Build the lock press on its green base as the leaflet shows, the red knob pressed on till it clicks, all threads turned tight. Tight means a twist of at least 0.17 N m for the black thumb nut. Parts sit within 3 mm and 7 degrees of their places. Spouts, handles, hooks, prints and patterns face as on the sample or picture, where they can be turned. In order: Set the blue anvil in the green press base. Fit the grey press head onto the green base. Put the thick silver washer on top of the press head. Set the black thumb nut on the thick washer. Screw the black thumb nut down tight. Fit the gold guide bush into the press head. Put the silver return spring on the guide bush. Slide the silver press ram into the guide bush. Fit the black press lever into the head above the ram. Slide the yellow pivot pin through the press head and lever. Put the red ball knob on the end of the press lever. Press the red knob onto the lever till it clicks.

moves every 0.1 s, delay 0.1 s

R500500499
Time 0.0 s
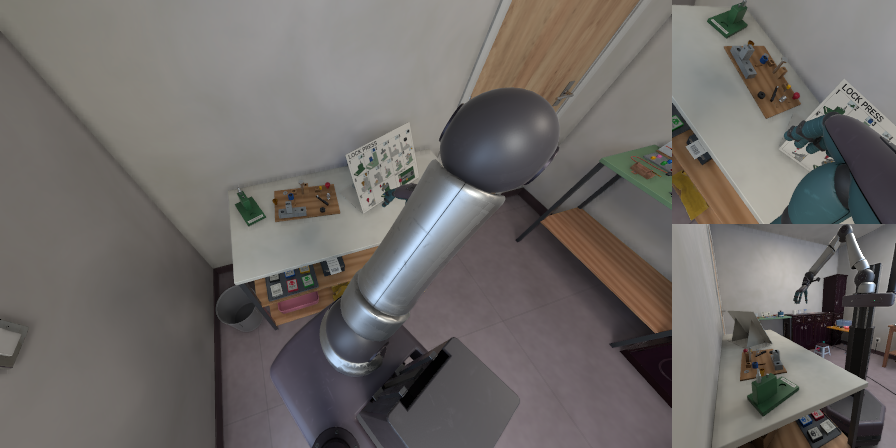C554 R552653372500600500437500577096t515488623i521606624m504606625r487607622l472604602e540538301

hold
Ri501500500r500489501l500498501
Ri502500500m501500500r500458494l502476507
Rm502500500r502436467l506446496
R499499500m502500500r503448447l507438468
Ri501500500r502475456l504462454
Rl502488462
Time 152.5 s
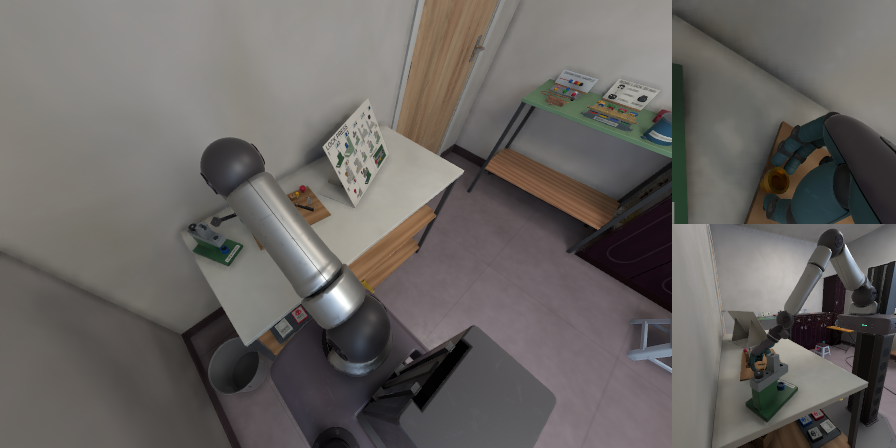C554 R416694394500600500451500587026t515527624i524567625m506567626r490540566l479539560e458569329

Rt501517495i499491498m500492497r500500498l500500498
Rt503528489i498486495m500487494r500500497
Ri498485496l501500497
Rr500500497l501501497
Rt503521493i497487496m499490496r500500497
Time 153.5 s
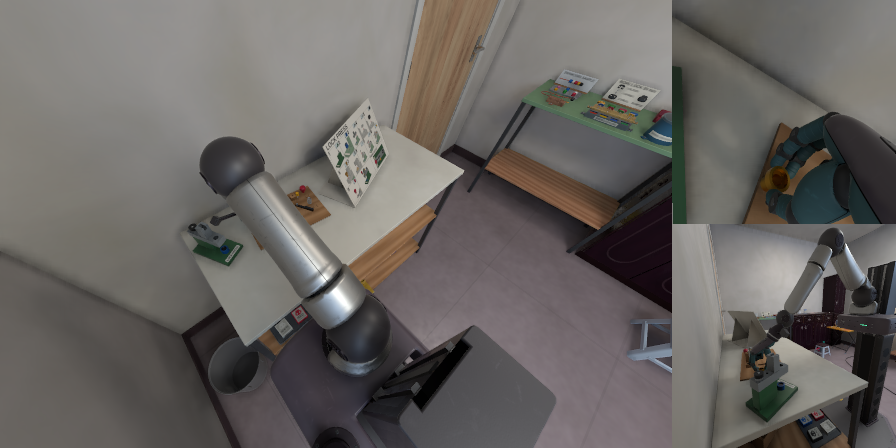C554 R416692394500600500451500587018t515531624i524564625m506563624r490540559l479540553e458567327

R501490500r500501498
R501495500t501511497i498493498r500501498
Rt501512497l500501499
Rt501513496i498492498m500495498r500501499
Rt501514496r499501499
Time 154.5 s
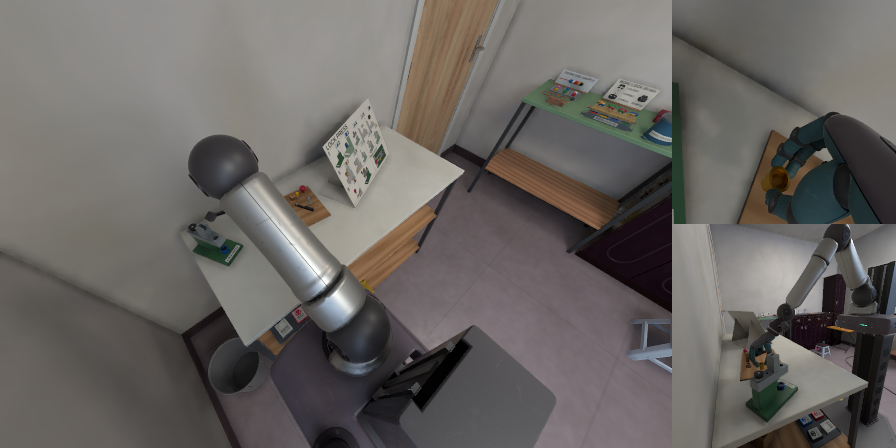C554 R415684392500600500456500590018t515531624i523565625m506563624r489543556l478542551e453563316

R482465471501522500500t501516495i499490497m500494498
R480467470502523500500t501518494m500493497e450533399
R480470470502523499500t502519494i499489497m500492497
R480474470502523499500t502518494
R480477469502523499500
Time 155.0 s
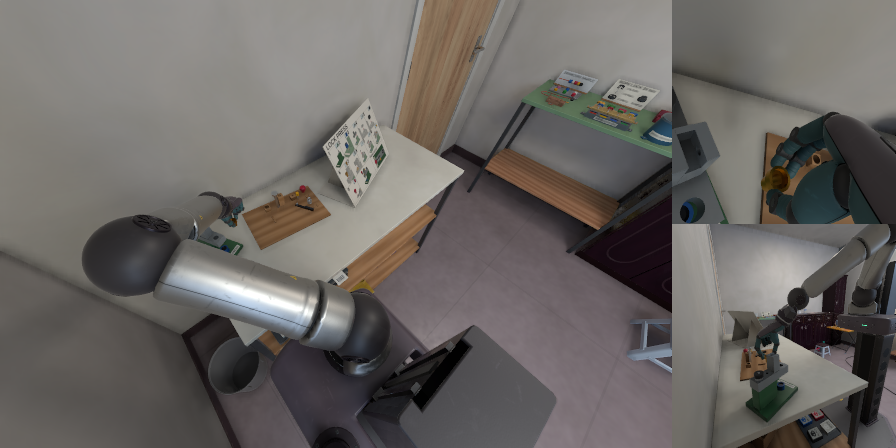C554 R408672381501600501483499599018t514531624i524564625m506563624r489543556l478542551e436571284

R481483470502523499500t502517495i498490497
R481489470501523499500t502516495m500493498
R485498474501520499500i498491497
R490506482501514499500t502515495m500494498
R496510490500508499500t502514495
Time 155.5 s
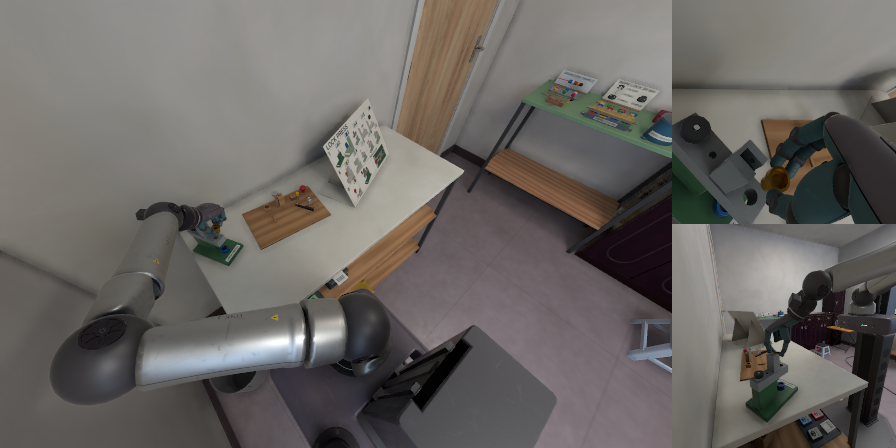C554 R399666368503600503519496598018t514531624i524564625m506563625r489543556l478542551e428591260

R499507496t502513496i498492497
hold
Rt502514496
Rt502516495i499491497m500493497
Rt503517495i499490497
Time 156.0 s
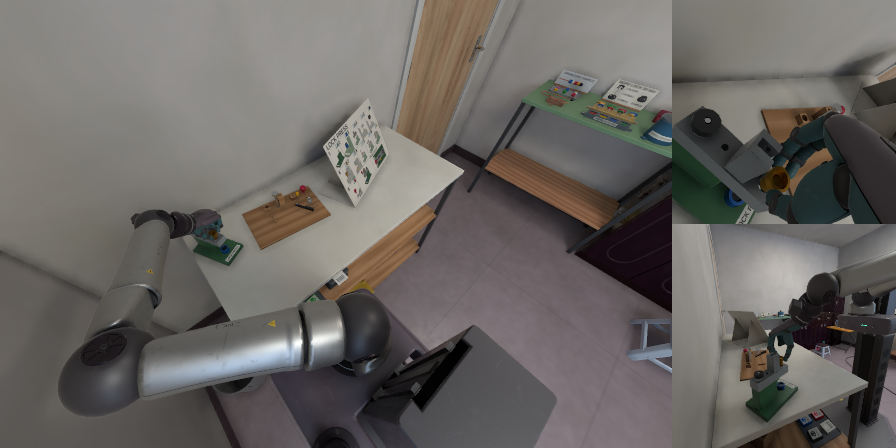C554 R398668366504600503524496597018t515531624i524564625m506563625r489543556l478542551e428593260

R501500500500500499500t503518494
R501501500501500497500i498490497
R501502500501500496500
R501502500
hold
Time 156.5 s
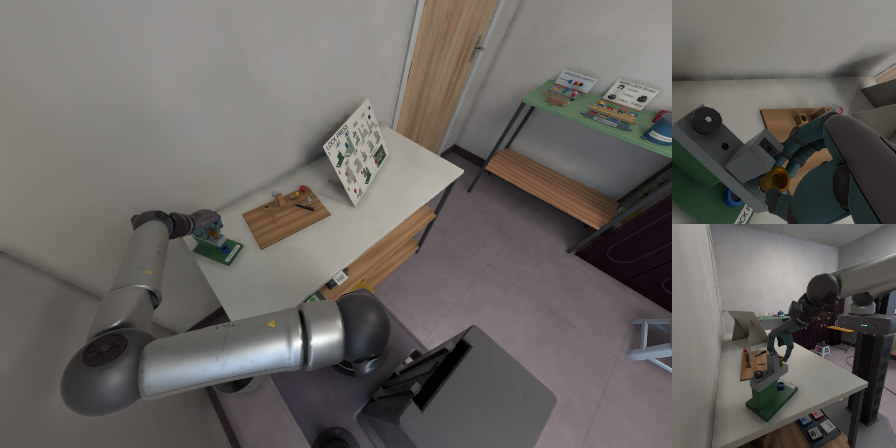C554 R398669366507600503523495597018t515531624i524564625m506563625r489543556l478542551e427595260

R501501500
hold
hold
R501501500500504500500
R501501500500511500500
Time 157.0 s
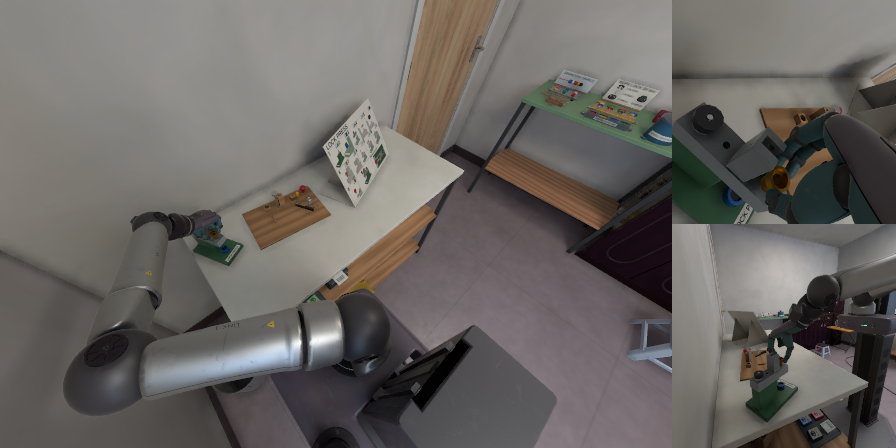C554 R398670366508600503524495597018t515531624i524564625m506563624r489543556l478542551e427596260

R501501501500518500500t501514496i498491498m500494498
R501502501500522500500t502516495i498490497m500493497
R501502501500523501500t503517495m500492497e493520516
R502502500499524500500
R502501500499520500500t504517495m500493497
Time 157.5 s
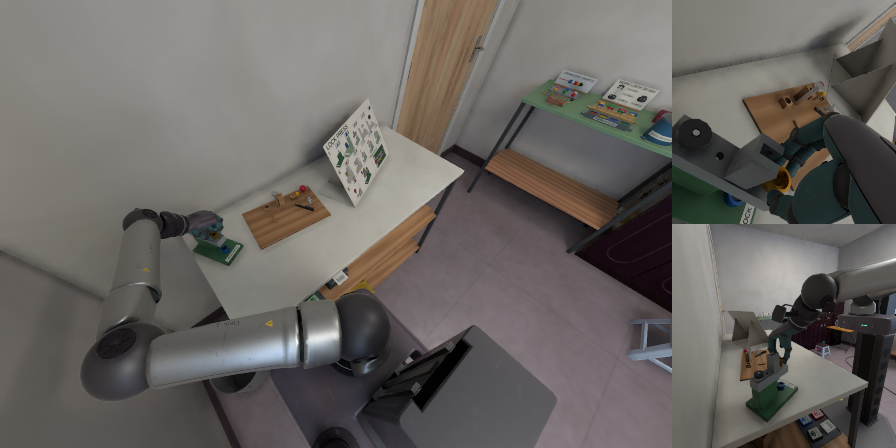C554 R397670366508600501549495587018t514531624i524564625m506563625r489543556l478542551e425601264

R502501500
R502501500500505500500
hold
hold
hold
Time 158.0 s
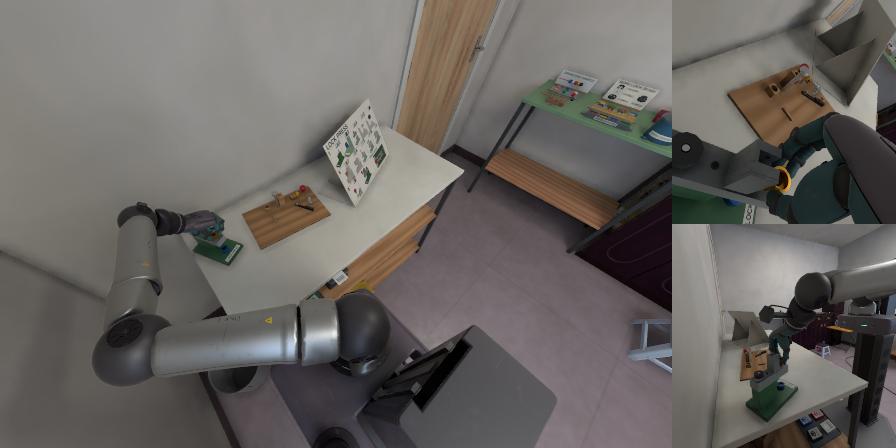C554 R398670366508600500561495579018t514531624i524564625m506563624r489543556l478542551e424604268

R501501500500492500500
R501502500500485500500
R501502499500479501500
R502503499500477501500
R502503499500476500500e506486483
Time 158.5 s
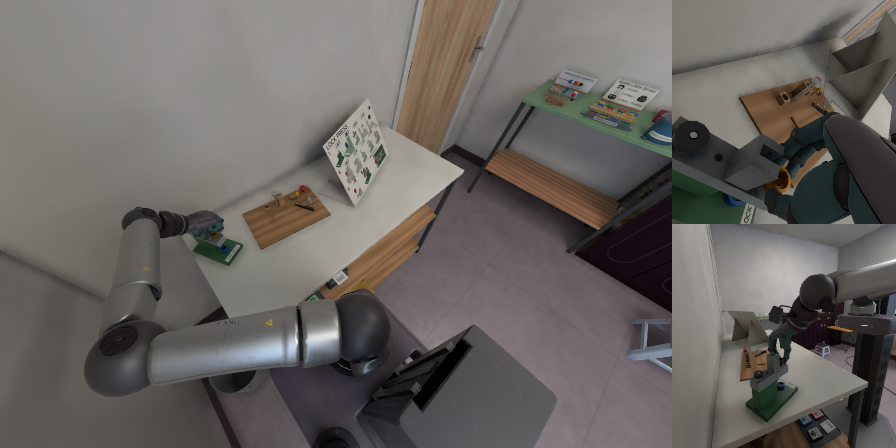C554 R398670367508600501546495588018t516531624i524564625m506562624r489543556l478542551e425602265

R502502499500477500500t501519494i498489497
R501501499500484500500t499519493
Rm500493498
Rt496518494
hold
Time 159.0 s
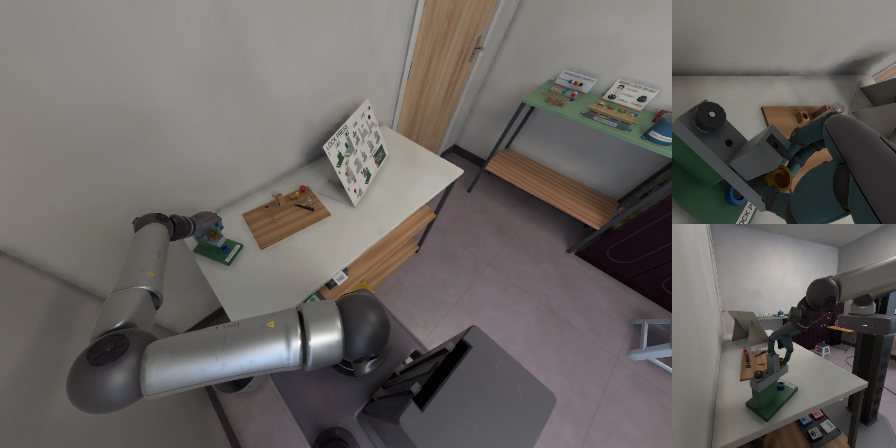C554 R398671366508600503524495597017t519532624i523564625m506563624r489543556l478542551e427597260

Rt495516495i499490497
hold
R502499500t496515495i499491497m500493497
R502497500t496514495i499492497
R502496500m500494498
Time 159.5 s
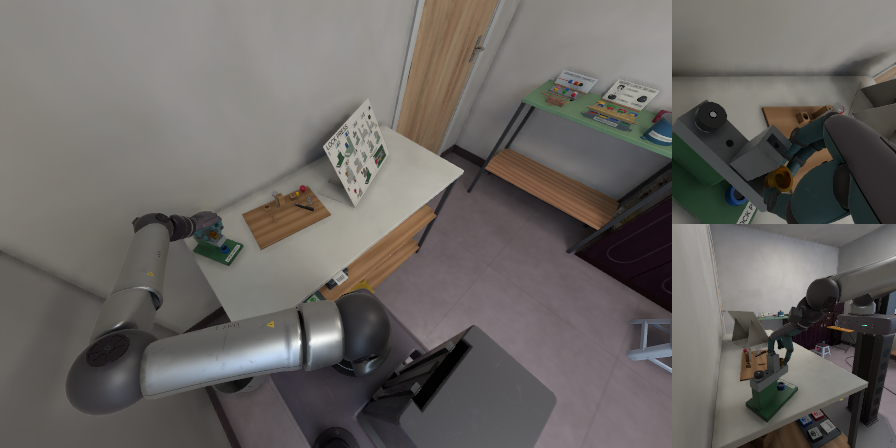C554 R398671366508600503524495597018t517531624i523564625m506563625r489543556l478542551e427596260

R502494500t496513496
R501494500t500516495i499493498m500492496
Rt502517494m500490495
Rt503517495
R501498500m500490496
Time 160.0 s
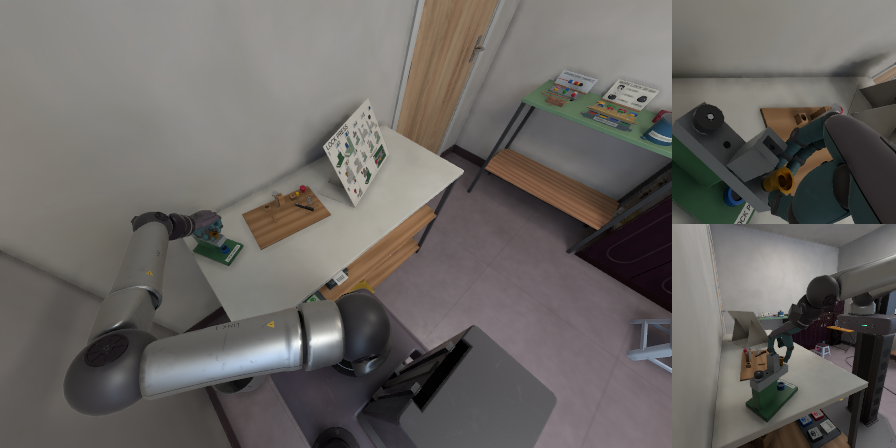C554 R398670366508600503523495597017t513531623i523562624m506564625r489543556l478542551e427596260

Rt503518494i499493498
Rt503519494
hold
Rt503518494
R502500500502500501500
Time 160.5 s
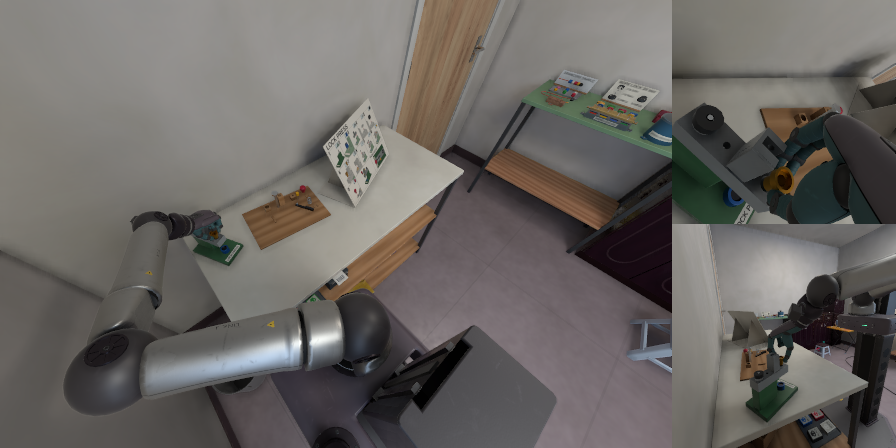C554 R398670366508600503523495597017t514531624i523562624m506564625r489543556l478542551e427596260

R502501500503499503500
R503501500504499504500
R503501500504500504500t502517495
hold
hold
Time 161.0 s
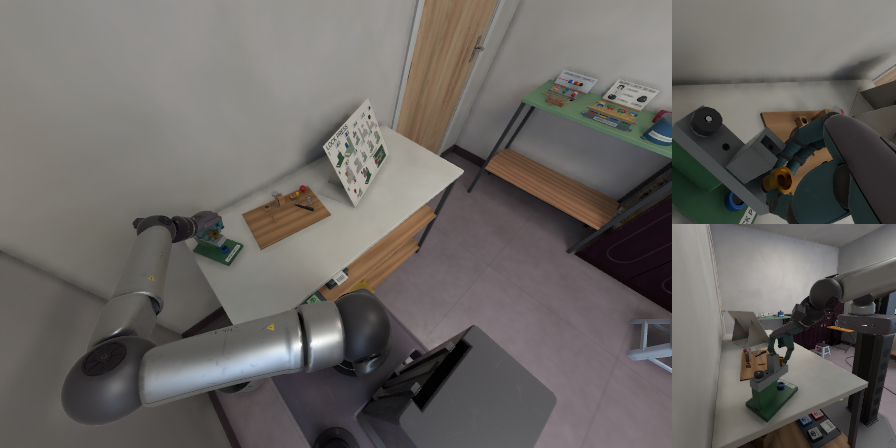C554 R398670367503600508523491597017t514531624i523563625m506564625r489543556l478542551e427596257

hold
R501500499t501516495i499494498m500491496
R501501499t501515495
hold
R502501500m499492497
R502502500
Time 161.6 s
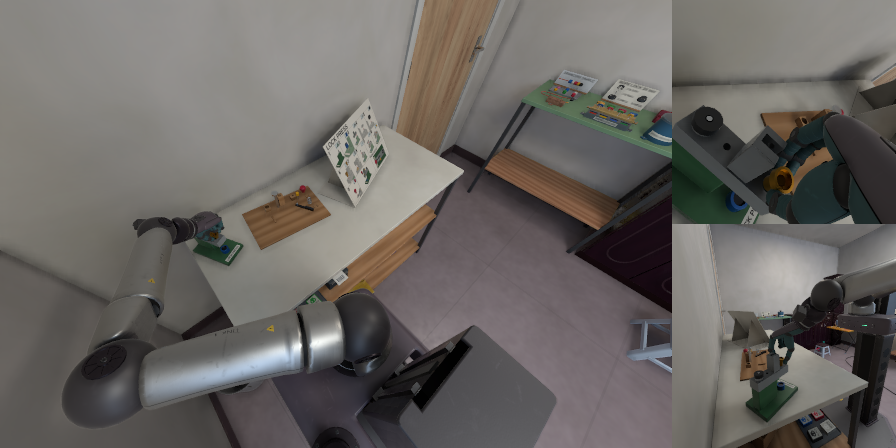C554 R398671366503600508523491597017t514531624i524562624m506564624r489543556l478542551e427597257

Rt502518494i499493498m500491496
Rm500489496
R501499500500501500500t500511497i499495499m500489496
R501500500500507500500t500510497i499496499
R501501500500515500500t499509497m500490496
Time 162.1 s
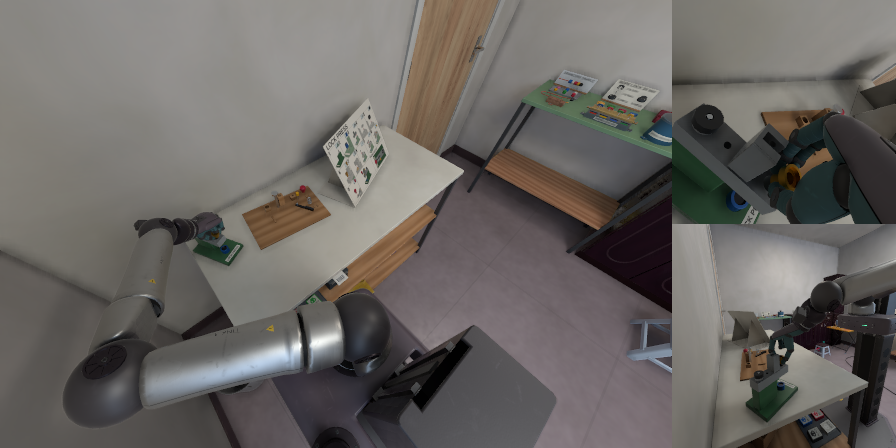C554 R398671366503600508524491597008t516537622i523558623m506562624r489543556l478542551e427597257

R501501500500520500500t499506498i500499500m500495498e493524509
R501501500500523500500t498503499i501502501m500496499
R501501501500523500500t498500500i501503501m500498499
R501500500500522500500t499499500i501503501m500498499r500500501
R501499500500515500500t500498500m500498499r500499502l501499501
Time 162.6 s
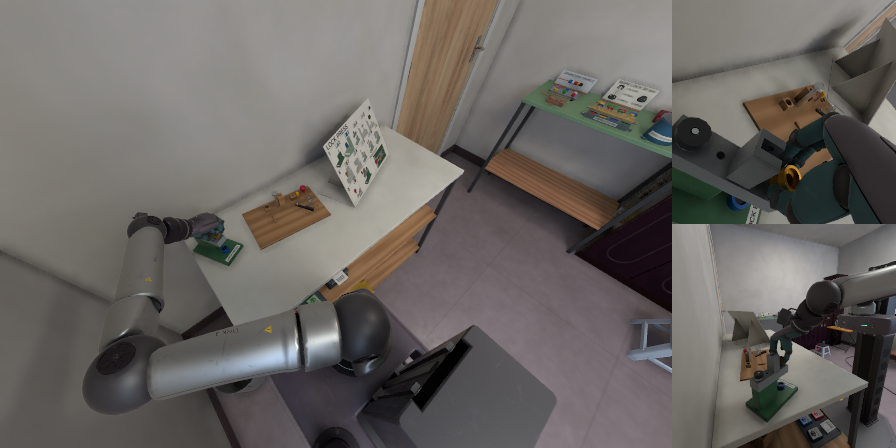C554 R398672366506600507552491585011t515534623i523560624m506562624r489543556l478542551e425606262

R501499500t500498501m500499500r500498503l501499503
Rr500498503
Rt500502500m500499500r500499503l500499503
Ri499499500m500498500
hold
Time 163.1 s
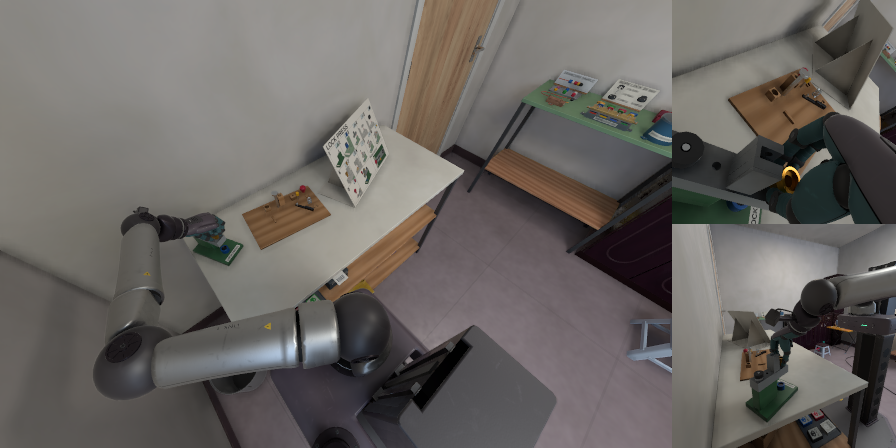C554 R398672366506600506560491579014t515532624i524561625m506562625r490541560l478540554e424607264

Rt500501500m500499500r500500501
Rr500500501l501500501
R501501500i501501500r500500502
Rl501500502
Rt501500500r500499502
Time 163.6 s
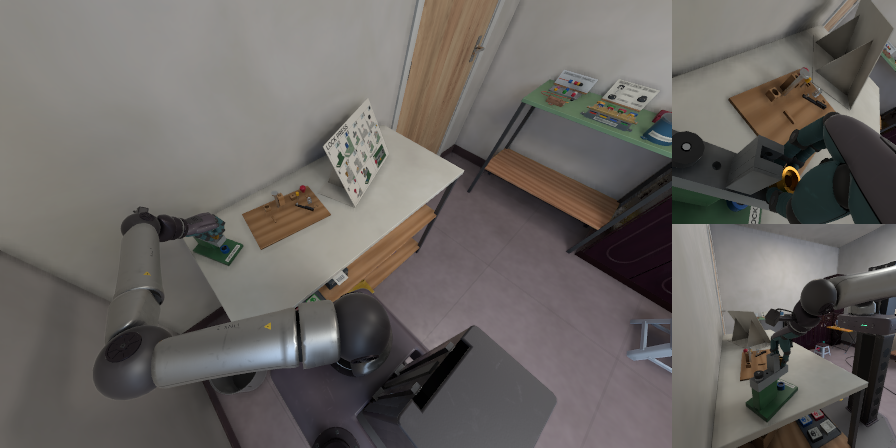C554 R398672367506600506560491579014t515532624i523560625m506561625r490541562l479540556e424607264

hold
Rl500500501
Rr500500501
R501500500
R501498500499499500500
R501497499498494498500m500499500
R501497497497488496500m499500500
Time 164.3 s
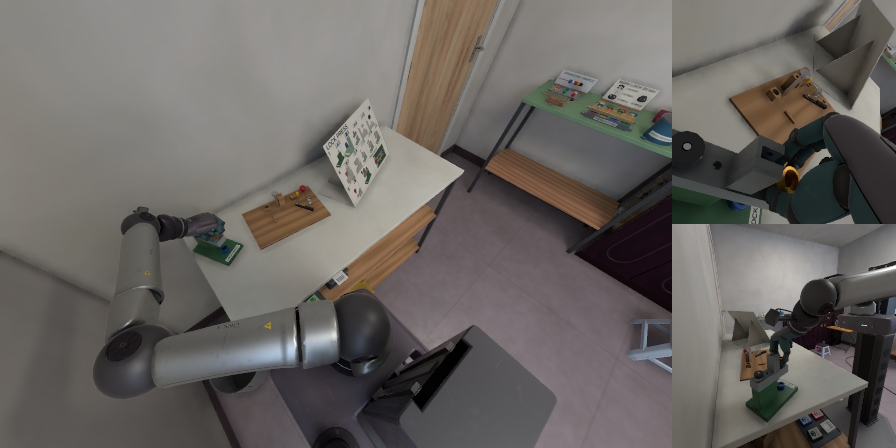C554 R398672366507600505559492581014t515532624i524561625m506561625r490540564l478540558e424607264

R500498495497482494500m500500499
R500499494496479493500
R500500495496480493500m501500500
R500500495496482494500e502493494
R500499497497487496500r500500501
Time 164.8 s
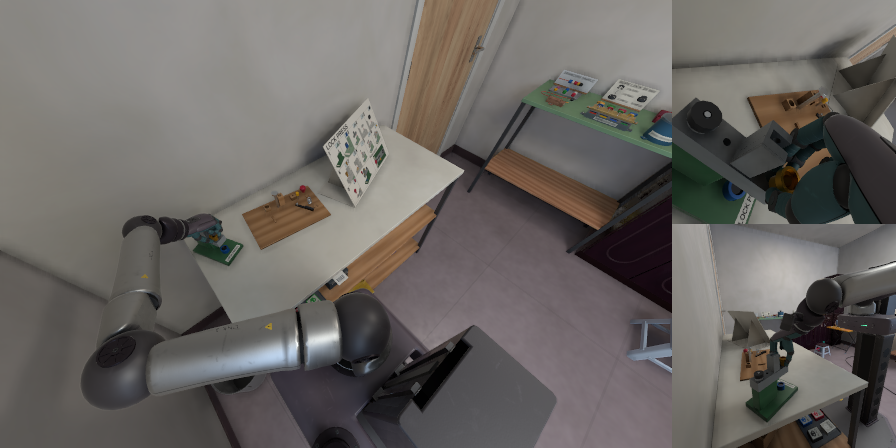C554 R398672364515599502533493594015t516532624i524561625m507562625r490540564l478540558e426602261

R501499498
hold
R500500499500499500500
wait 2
R501501499501500503500
R501502499502500505500
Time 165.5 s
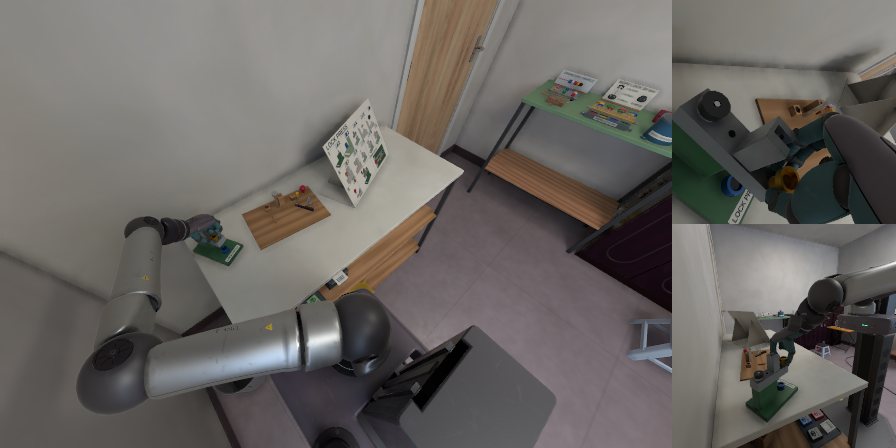C554 R398672364517599502527494596015t516532624i524562625m507562625r490540565l478540558e426601260

hold
hold
Rt499500500i500501500m499500500
hold
hold
Rt500499500m500501500l501500501
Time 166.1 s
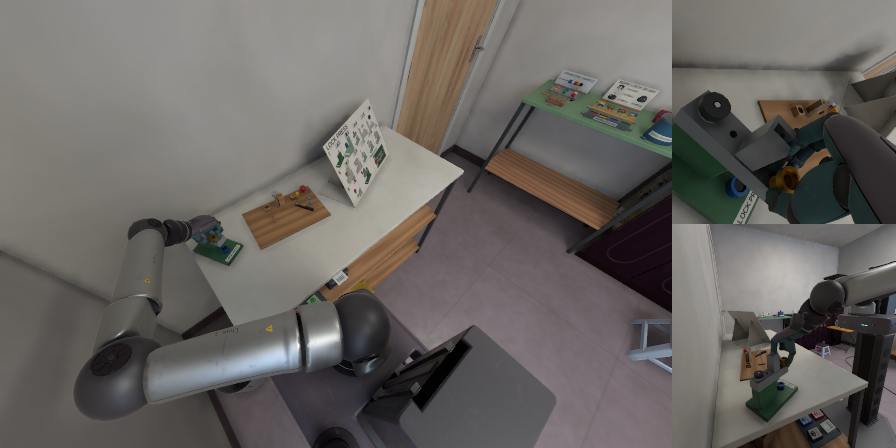C554 R397673364513599504528493596015t515532624i524562625m506562625r490540565l478540558e426601258

Rt500495500i500505501m500505500
Rt500490500i500509500m500510500r500500501l500500501
Rt500490500i500510500m500510500l500499501
Ri500509500
Ri500504500
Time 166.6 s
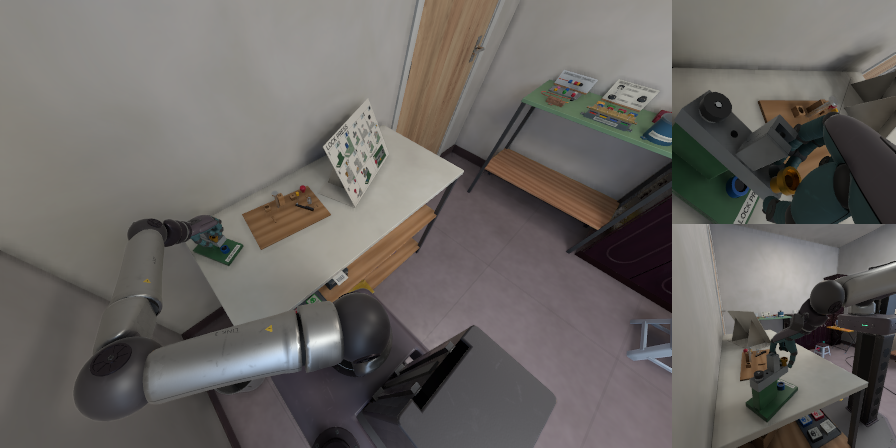C554 R397673364513599504527493596036t515522624i524572625m506573625r490540566l479539559e426601258

hold
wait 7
R503496499499499503500
R504494499499498505500
R505492498498497507500
R505492498498496507500
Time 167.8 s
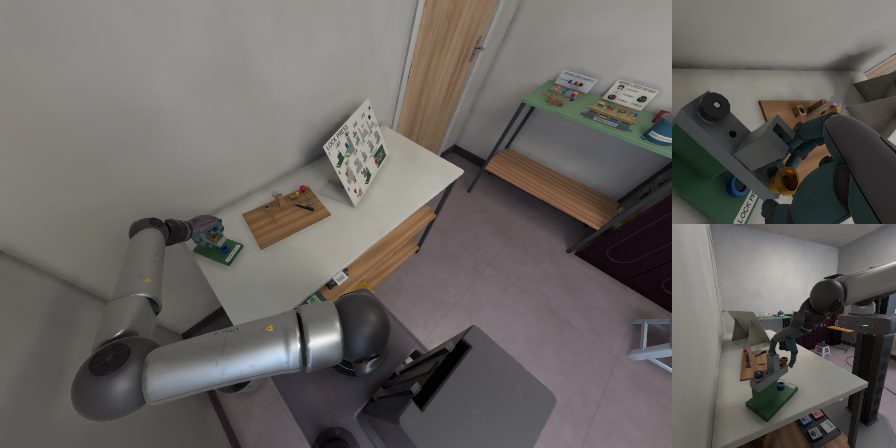C554 R398672364509600503526495596038t515521624i524574625m506573625r490540566l479539560e427598258

R504492499498497507500
R504493499498497506500
hold
R502497499499499502500
hold
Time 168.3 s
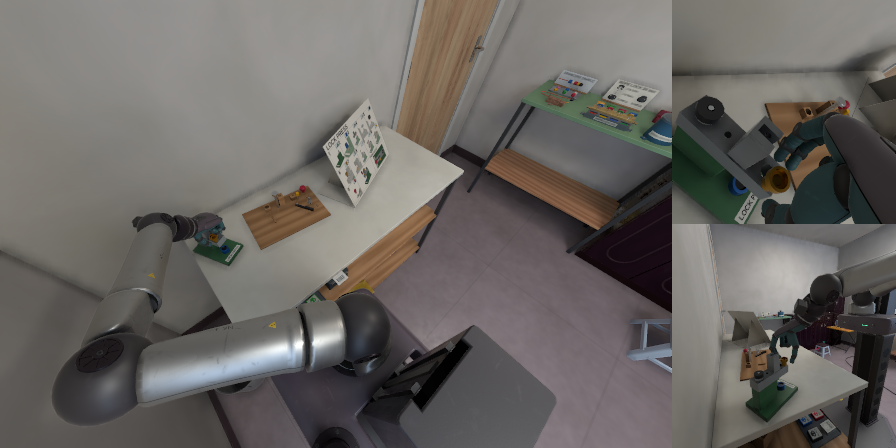C554 R399669363501600500523499597038t515521624i524574625m506573625r490540566l479539560e429591258

R502499500500500501500
hold
hold
Rt500506500i500495500m500494500
R501499501t500510500i500489500m500489500
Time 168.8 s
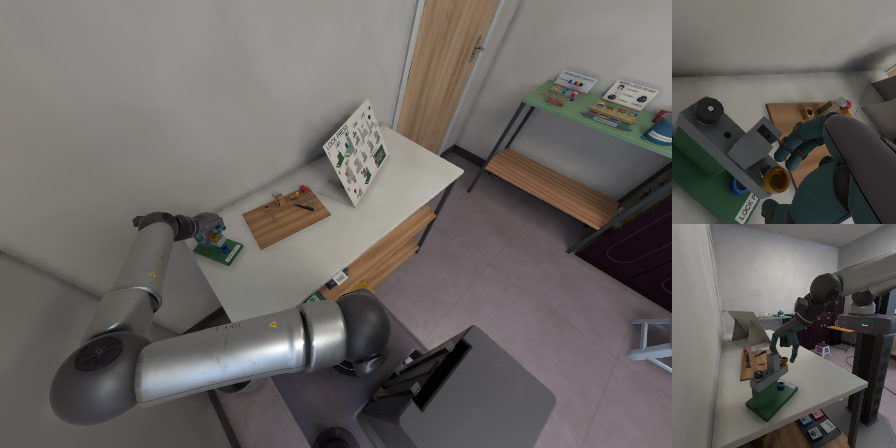C554 R399669363500600500522500597038t515521624i524574625m506573625r490540566l479539560e429591258

Rt500505500
Rt500504500i500496500m500495500
R502500500t501500500i500501500m500500499
Rt502517495i499495498m500494497r500500499l500501499
Rt504531488i498486495m500486494r500500497l501500497
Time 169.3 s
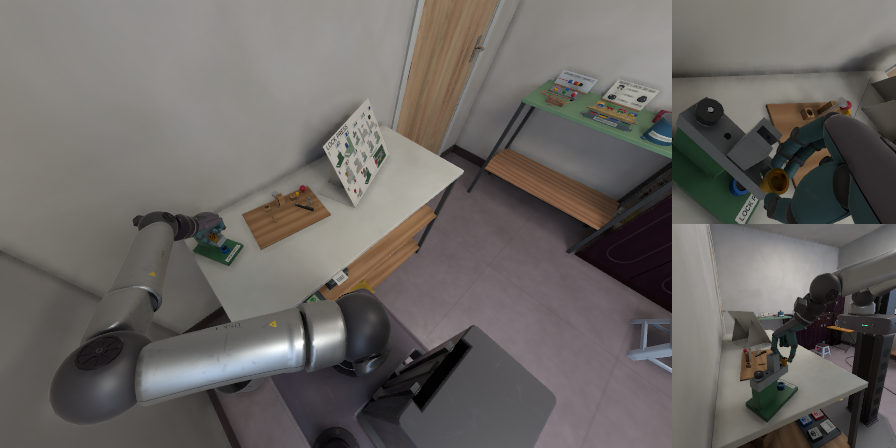C554 R399669363500600500522500597022t515527624i524565625m506564625r490540566l479539560e429591258

Rt503532487i498484495m499485494
Rt503529488i498483495m499485494r500500497l501501497
Rt502527489i497484495r500500497l501500497
Rt502524490i497485495m500488495
Rt501521492i497487496m501490496r500500497l500500498
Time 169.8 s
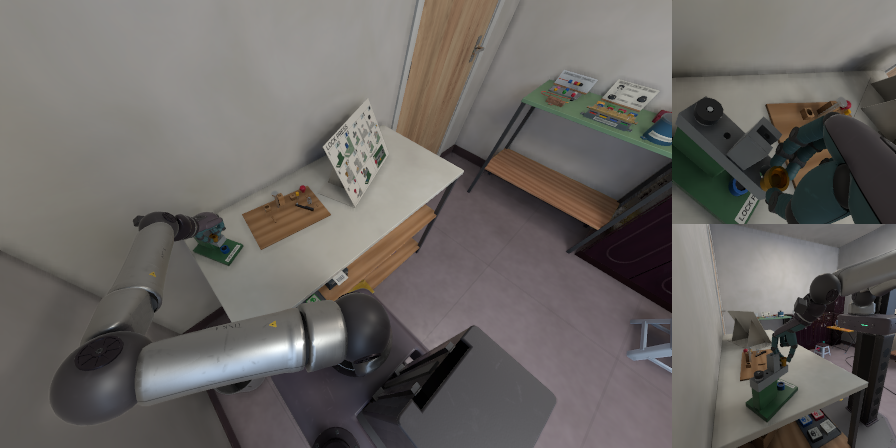C554 R399669363500600500522500597017t515532624i524564625m505562624r490540561l479539555e429591258

Rt501518494i498490497m501492497r500501497l500500498
R501499500t501515495i499491497m501494498
R501498501r500501497l500501498
R500498502501500500500t500514496
R500498504501500499500r500501498
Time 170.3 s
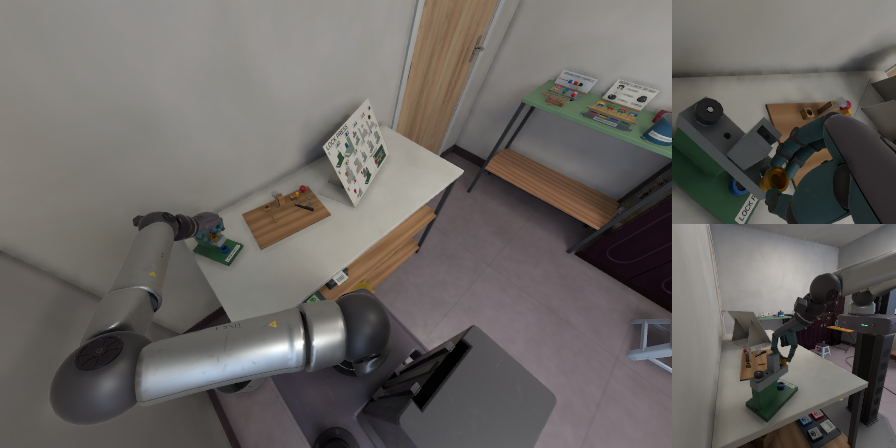C554 R399669363500600500522500597018t515531624i524564625m506562625r490541558l479540552e429591258

R499498505502500499500t501515495l500501499
R499499506502500499500
R499499506503500499500t502516495i498492498r499501499l500501499
hold
hold
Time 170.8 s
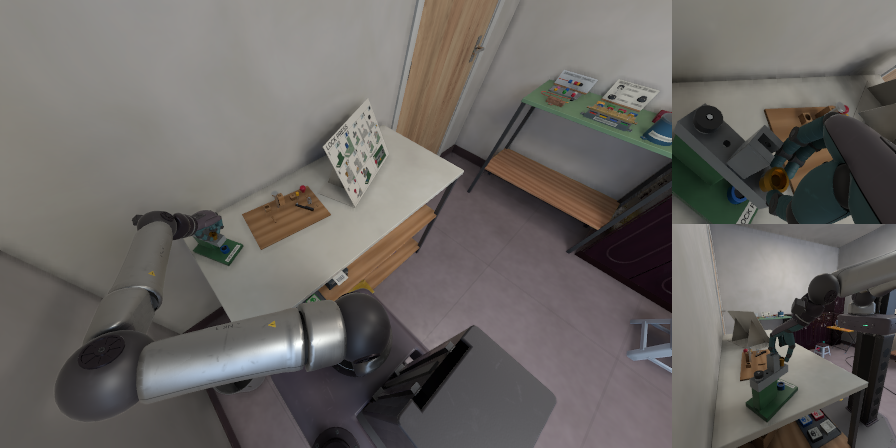C554 R398669366502600503522496597018t514531624i524564625m506562625r490542556l478541551e428593259

hold
hold
R502500500500500499500t503517495i498491497m500492497r500501500
R502500501500500498500
hold
hold
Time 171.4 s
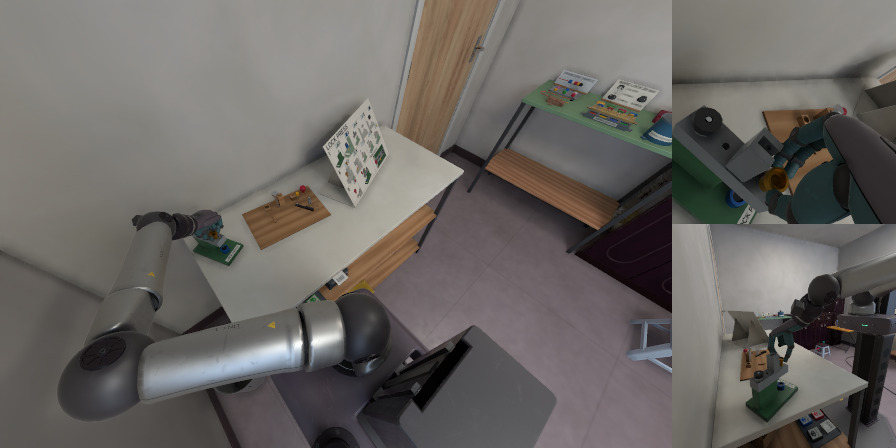C554 R398669366503600504522496597018t515531624i524564625m506562625r490543556l478542551e428594259

hold
R502500500
hold
hold
hold
hold
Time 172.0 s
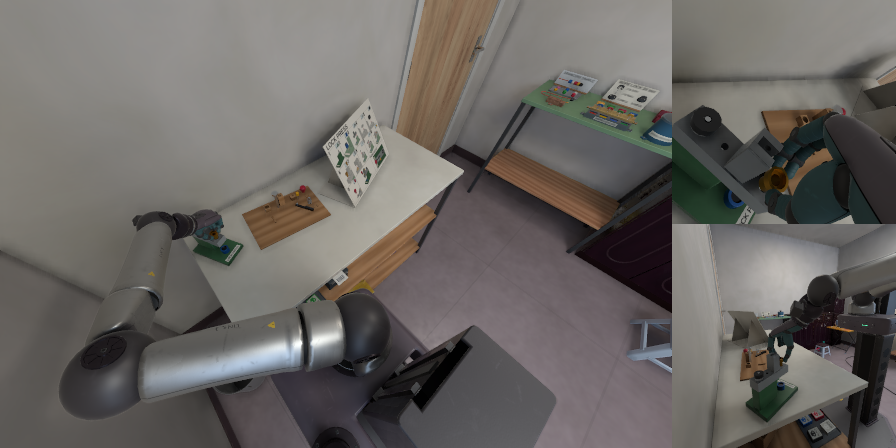C554 R398669366504600504522495597018t515531624i524564625m506562625r490543556l478542550e428594259

R502500499
Rt501517494
R503501499i498490497
R502500500
R502500501
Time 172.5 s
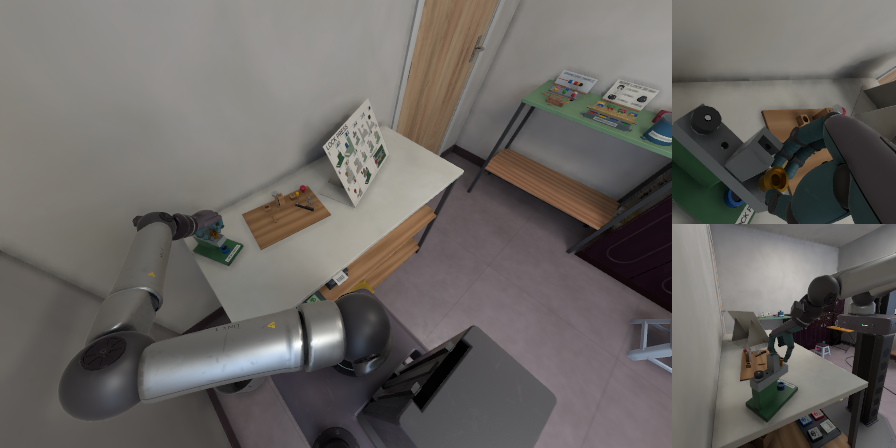C554 R398669366504600504522495597018t515531624i524564625m506562625r490543556l478542550e428594259

hold
R501500500
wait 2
R501500500499500498500
R500500500499500497500
R499500500499500496500
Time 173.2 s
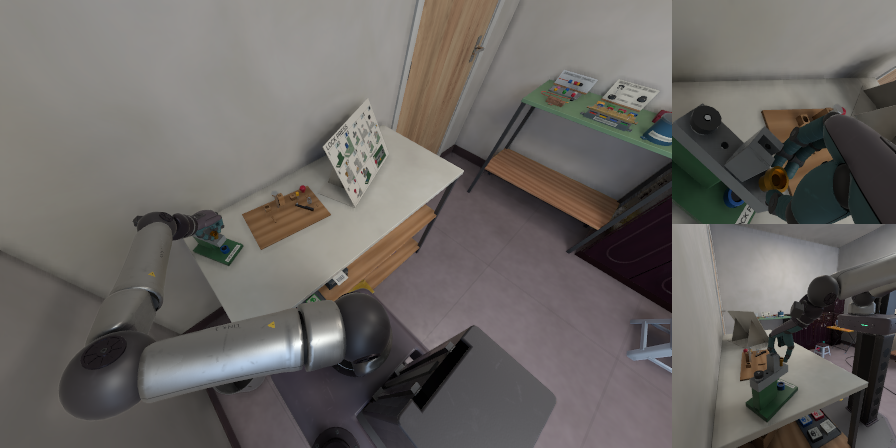C554 R398670366504600504522495597018t515531624i524564625m507562625r490543556l478542550e428594259

R499500500499500496500
R499500500499500496500
R499500500499500497500
hold
R501501500500500499500
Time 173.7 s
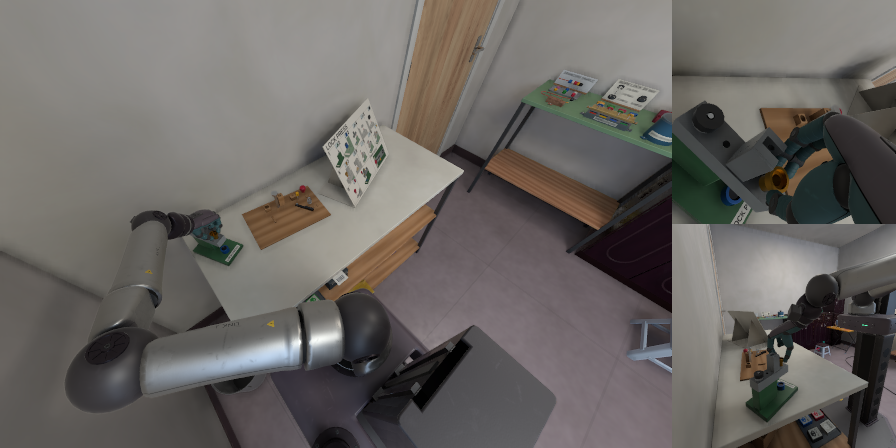C554 R398670366510599502522496597018t514531624i524564625m507562625r490543556l478542550e427596261

hold
hold
hold
R502501500500505500500
R502501500500510500500
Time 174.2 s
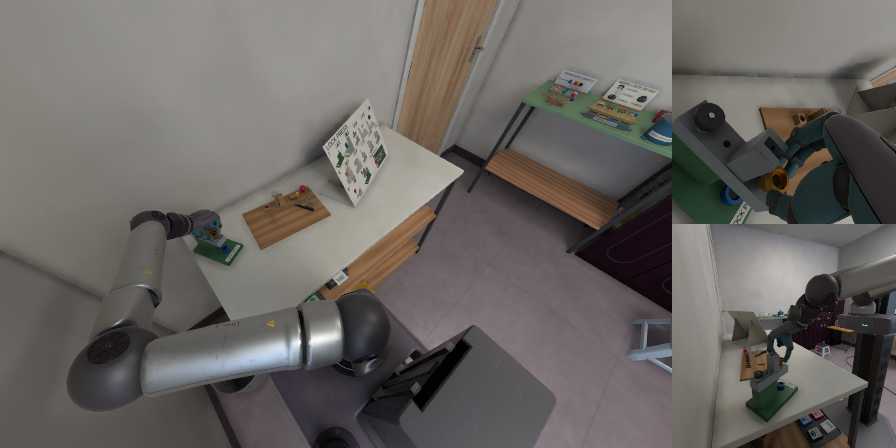C554 R398670366511599502522495597018t514531624i524564625m507562625r490543556l478542550e427596261

R502500500500514500500
R502500500500515500500
R502500500499514500500
R502500500499511500500t503517495
R502500500500501500500e499504501
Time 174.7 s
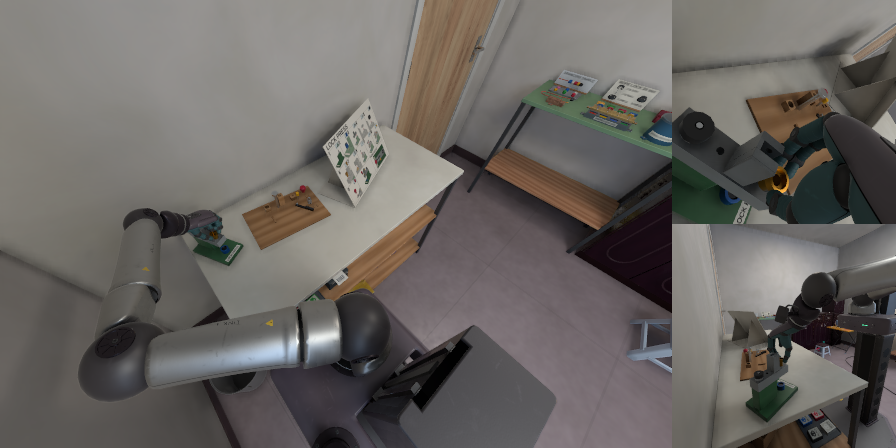C554 R398670366512599499542496591018t514531624i524564625m507562625r490543556l478542550e425601264

R502501500500492500500e502500492
R501501499500485500500
R501501499500484500500
R501501499500485500500
R501501499500487500500
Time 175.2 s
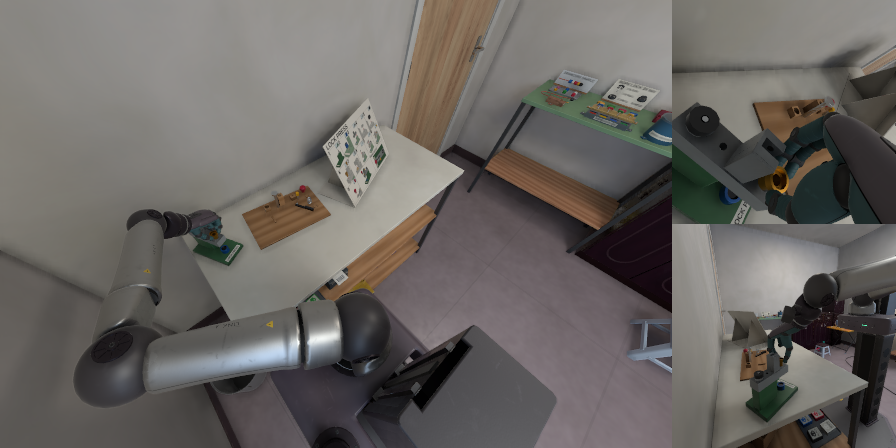C554 R398670366512599502526495596018t515530624i524564625m507562625r490543556l478542550e426598261

R501501499500491500500
hold
hold
hold
R501500500
R501499500
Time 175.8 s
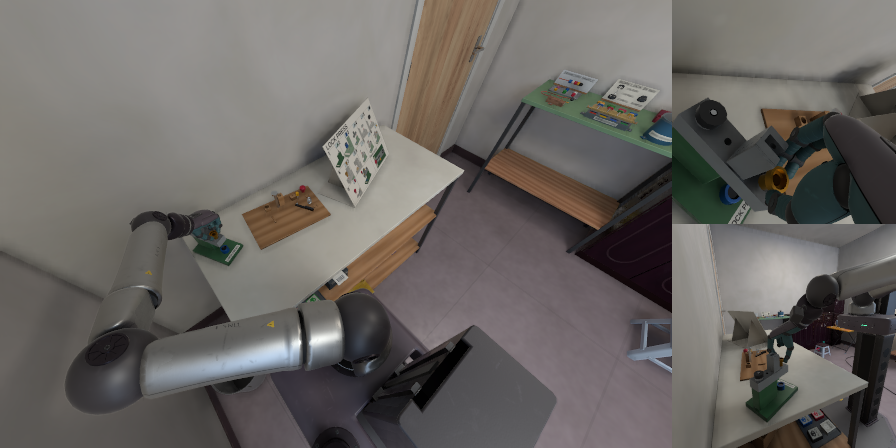C554 R398670366512599503519495598018t515530624i524564625m507562625r490543556l478542550e427596260

R501498500
R501497500
hold
hold
hold
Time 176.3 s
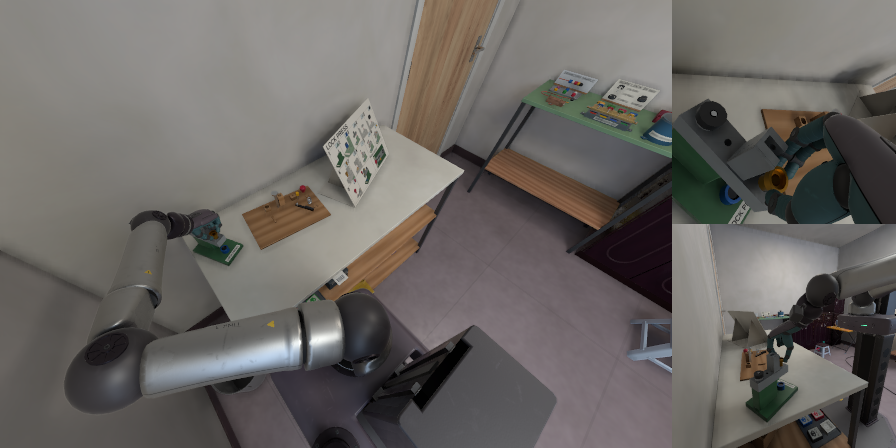C554 R398669366512599502519495598018t515530624i524564625m507562625r490543556l478542550e427596260

hold
R502498500
R502497500
R502497499
hold
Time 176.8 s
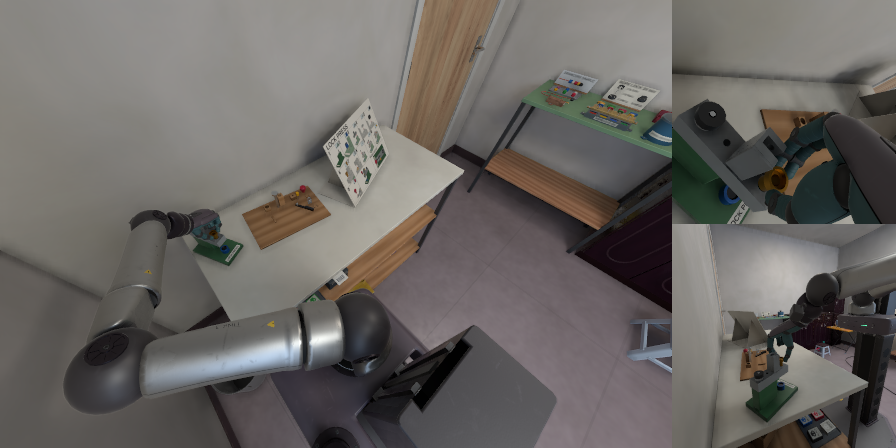C554 R398669366512599502519495598018t515530624i524564625m507562625r490543556l478542550e427595260

hold
R502499500
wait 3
R501500500
hold
hold
R501500500
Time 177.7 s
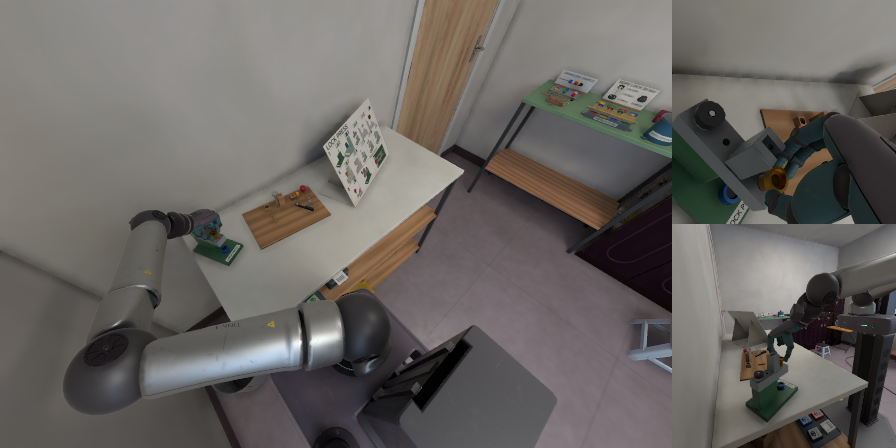C554 R398669366512599502519495598018t515530624i524564625m507562625r490543556l478542550e427595260

hold
hold
Rt501516495i499491497m499493497
R501500500
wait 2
Rt502517495i498491497
hold
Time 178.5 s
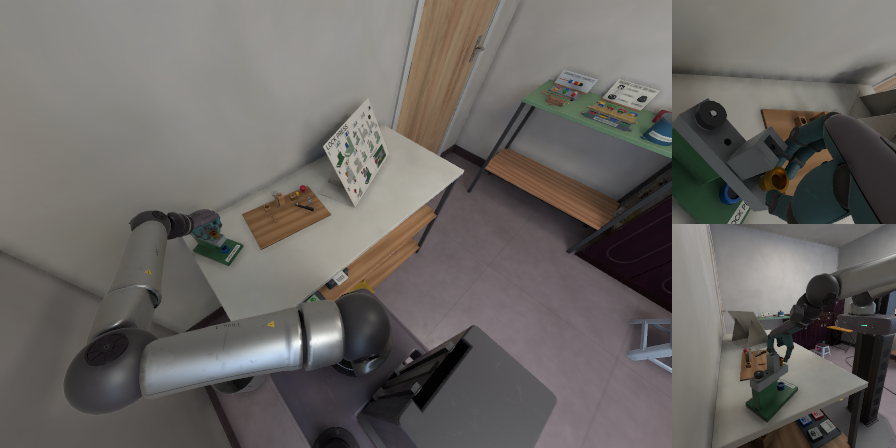C554 R398669366512599502519495598018t515530624i524564625m506562625r490543556l478542550e427596260

hold
hold
Rt502518494i498490497m500492497
R501500500500504501500
R501500500500508501500
R501501501500510500500
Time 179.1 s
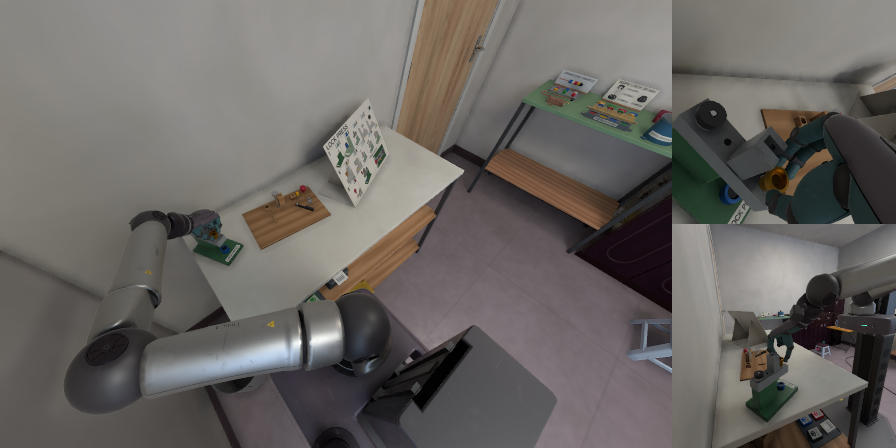C554 R398669366511599502521496598018t515531624i524564625m506562625r490543556l478542550e427596260

R501500501500510500500
R502501501500503500500
R502501500500495500500
R502501499500490500500
R502501499500490500500
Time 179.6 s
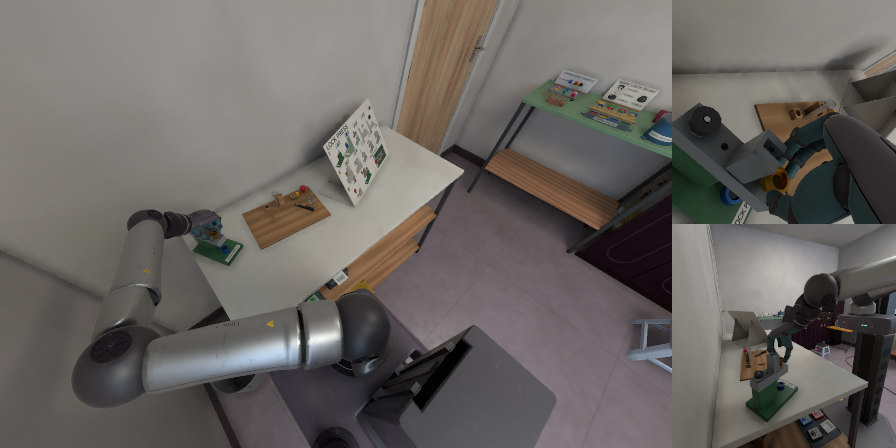C554 R398670366512599501527495596017t514531624i524564625m506562625r490543556l478542550e426598261

hold
hold
R501500500
hold
hold
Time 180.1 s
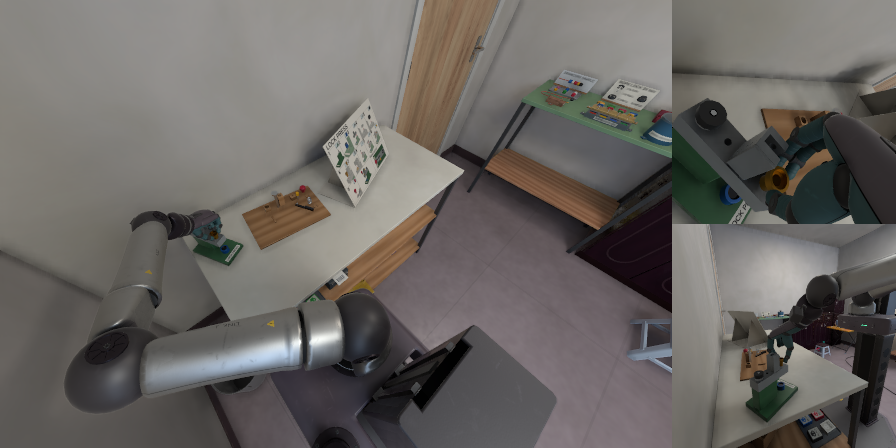C554 R398670366512599502519495598018t515531624i523564625m506562625r490543556l478542550e427596261

R501501500500505500500
R501501500500511500500
R501501500500516500500e494519507
R501501500500517500500
R501501500500508500500
